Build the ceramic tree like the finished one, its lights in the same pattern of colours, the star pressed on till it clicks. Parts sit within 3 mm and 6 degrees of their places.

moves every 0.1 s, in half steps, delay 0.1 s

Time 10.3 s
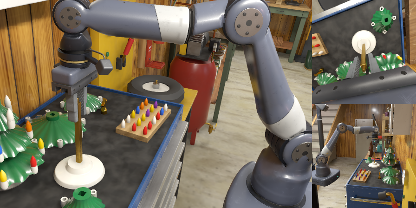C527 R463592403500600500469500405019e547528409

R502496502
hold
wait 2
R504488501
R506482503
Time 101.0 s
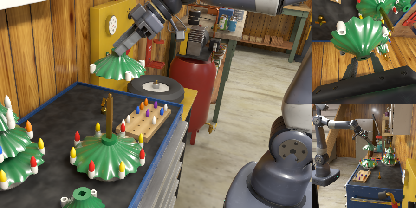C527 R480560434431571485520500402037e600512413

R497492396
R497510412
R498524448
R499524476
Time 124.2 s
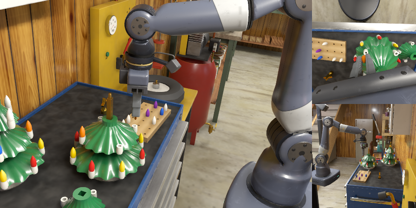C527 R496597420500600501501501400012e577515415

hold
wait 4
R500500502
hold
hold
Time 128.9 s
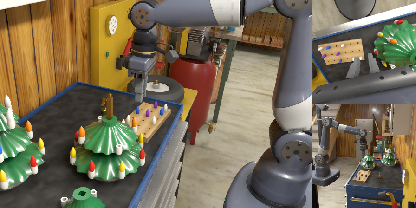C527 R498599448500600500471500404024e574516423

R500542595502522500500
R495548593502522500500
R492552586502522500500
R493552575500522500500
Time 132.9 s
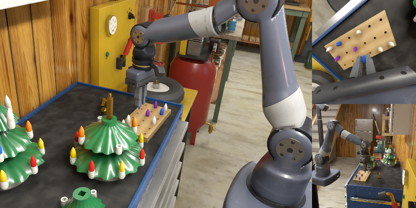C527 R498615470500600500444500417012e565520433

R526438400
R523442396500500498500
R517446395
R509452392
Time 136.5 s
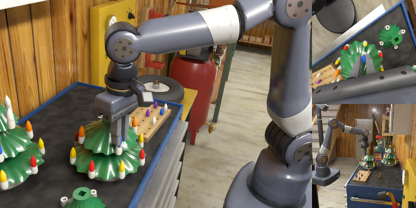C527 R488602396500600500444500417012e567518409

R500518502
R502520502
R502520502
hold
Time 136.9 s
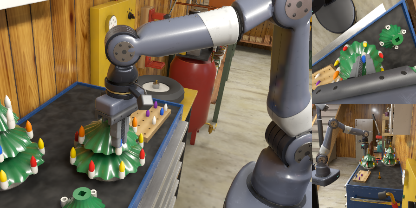C527 R488604396500600500444500417012e567518409

hold
R502506502
R502500502500500500510
R502498502500500500509
hold
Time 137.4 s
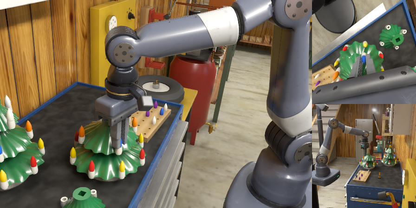C527 R488604396500600500444500417017e567518409

hold
hold
hold
R500486500
R502468502
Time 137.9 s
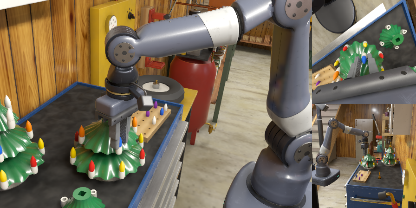C527 R488604396500600500444500417021e567518409

R508444513500502500500
R514430529
R524440562500504500500
R535464590
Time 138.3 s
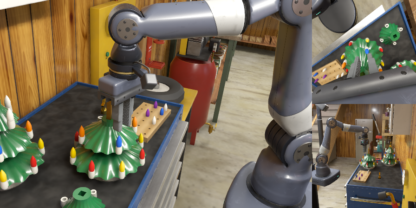C527 R490592400500600500443500418021e571516410

R544492609500504500500
R546514613500504500500
R546528611
R544532613500502500503
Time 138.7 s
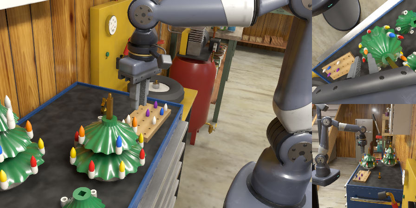C527 R500593426500600500441500420021e581514416

R544536611500504500500
R542540608
R540544608502502500500
R538548610502502500500
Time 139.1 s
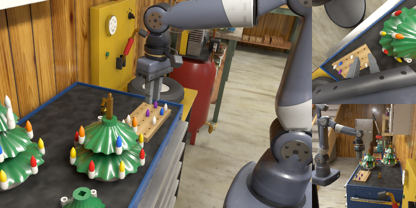C527 R509601449500600499439499421024e582513420

R536552610502504500500
R533556605
R530556593502502500500
R524554578502502500500
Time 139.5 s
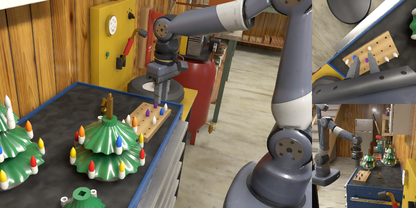C527 R515611469500600499437499422024e579515426

R514542551
R510530529500502500500
R505514511
hold
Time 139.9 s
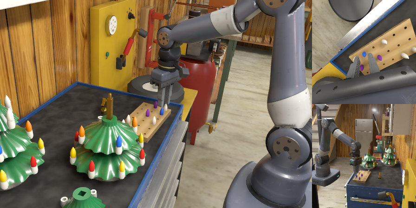C527 R518619479500600499436499423024e575517433

R500500500502500500500
hold
hold
R500506498
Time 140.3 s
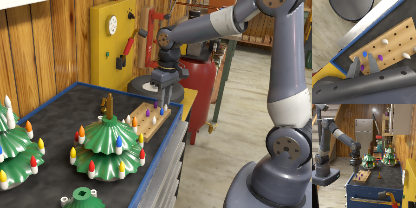C527 R518619479500600500436500423024e575517434

R500514498
R500526500
R500534500
R500530500
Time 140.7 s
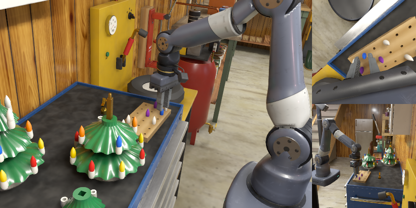C527 R518625479500600500436500423024e572518435

R500520500
R500510500
hold
hold
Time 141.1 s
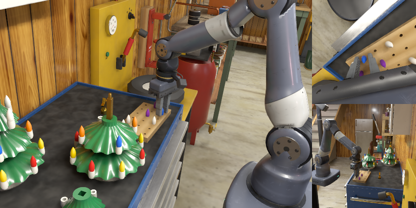C527 R518627479500600500436500423024e571519436

R502498500500500500483
hold
hold
hold
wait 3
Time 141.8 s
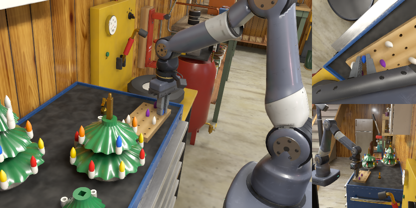C527 R518627479500600500436500423013e571519436

hold
hold
R502500500500500500495
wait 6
R500500498
hold
hold
R502488498
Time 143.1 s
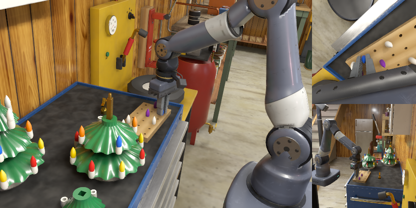C527 R518627478500600500436500423012e571519436

R500472496
R488448483
R475430465
R458426441
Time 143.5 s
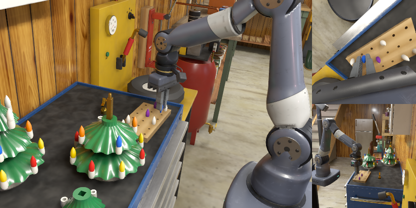C527 R515618475500600500436500423012e574517432

R442432425
R431444416
R427456414
R425466413
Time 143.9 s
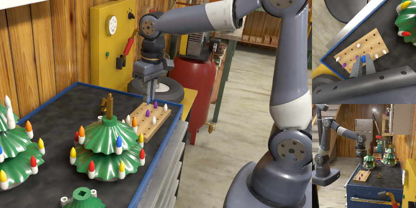C527 R503606460501600501436501423012e574516427

R420468409
R420472411
R421472413
R425478419
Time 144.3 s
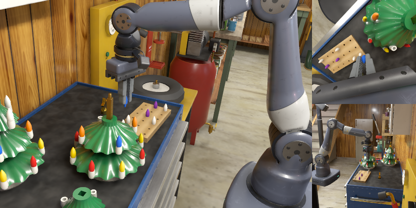C527 R485600441501600500436501423012e566519422

R437486431
R456494451
R476500473
R491502489498500502500
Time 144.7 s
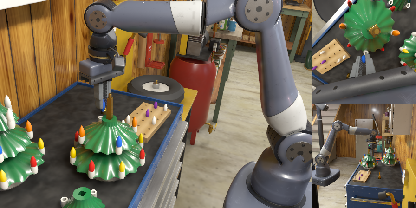C527 R473597427501600500436501423012e555523418

hold
hold
R504498501
hold
R504504501
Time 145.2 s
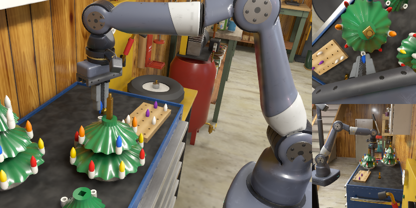C527 R472598427500600500436500423012e555523418

R504508503
R504510503
R504510501
R504510501
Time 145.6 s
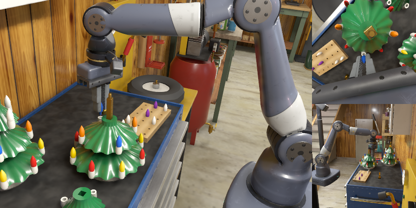C527 R473599427500600500436500423012e555523418

R502510502
R502510502
R504510501
R504512500
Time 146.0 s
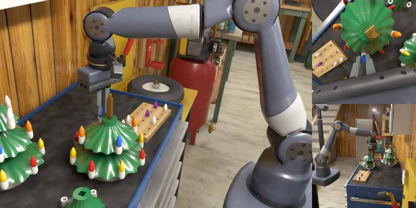C527 R473602427500600500436500423012e555524419

R502512500
R502514502
R502516502
R502518502
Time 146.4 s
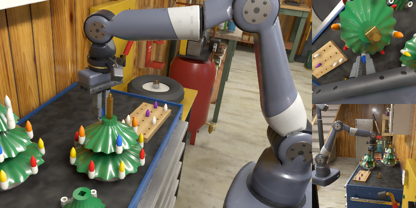C527 R473603427500600500436499423012e554524418

R502516502
hold
R502512502
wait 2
R502506502
R502500502500500500510
R502498502500500500509
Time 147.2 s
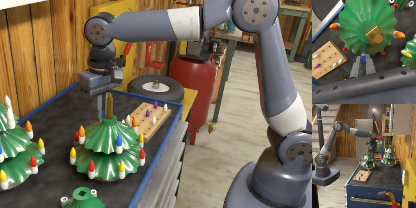C527 R473604427499600499436499423012e554524419

hold
R502498502
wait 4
R502498502
hold
hold
hold
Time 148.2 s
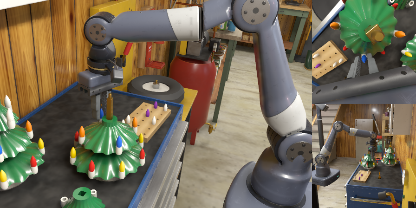C527 R473604427500600500436499423021e554524419

R504484500
R502466500
R497440490500498500500
R489422477500496500508
R475428445500494500500
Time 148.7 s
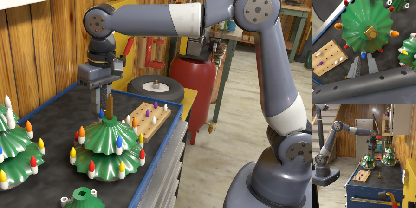C527 R472595426500600500437499422021e555523418

R461452416500494500511
R457480395500494500500
R464504388500494500508
R485524381500492500500
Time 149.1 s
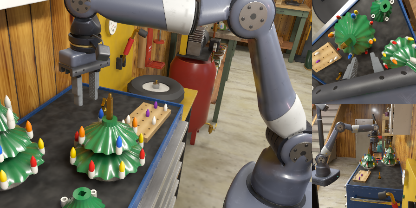C527 R464587407500600500440500420041e547528410

R508538384500492500507
R531550391500494500500
R543558404500494500504
R543564422498494500500
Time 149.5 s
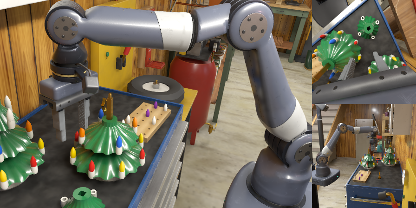C527 R465594385500600501444501417051e547529402

R535566439498494500500
R522552465
R510536485
R504518498
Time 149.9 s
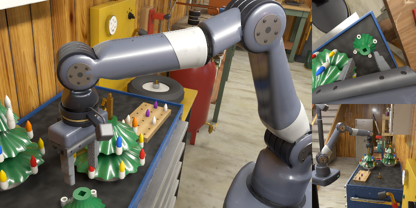C527 R472608372500600500447501415055e549528397

hold
R502498502500498500500
R502498502
hold
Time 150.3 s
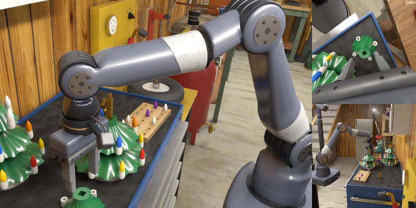C527 R472610371500600500448500415055e549529397

R502500502
R500508502
R500520500
R500538500
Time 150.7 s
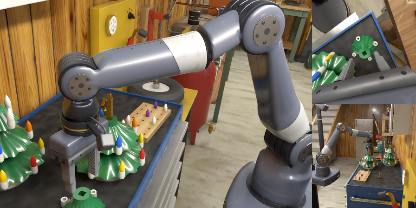C527 R472612371500600500448500415055e549529397

R500546502
R500540502
R502528502
R502512502
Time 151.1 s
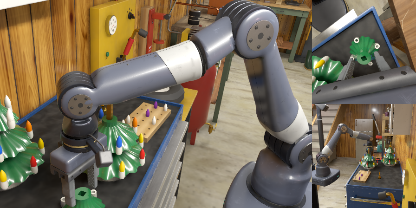C527 R471621371500600500448501415055e546531396

hold
hold
R502498500500500500474
hold
hold
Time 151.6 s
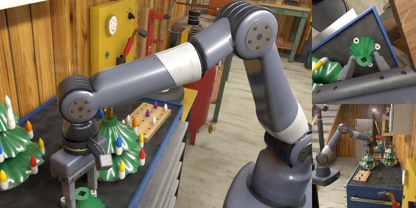C527 R471622371500600500448501415046e546531396

hold
R502498502
hold
hold
R502498502500500500490
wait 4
R502486502
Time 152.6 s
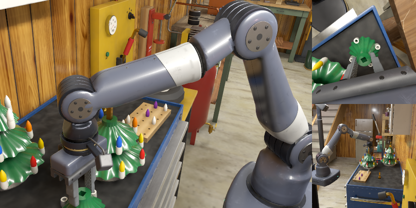C527 R471622371500600500448501415036e546531396

R502468502
R502438502
R504412501
R506390503
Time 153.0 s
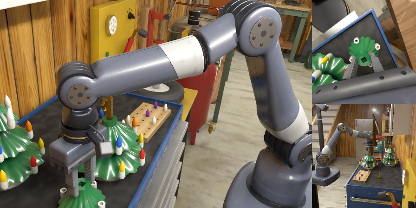C527 R471610371500600500448501415036e549529397

R507378505
R509376509
R514378512
R523382521
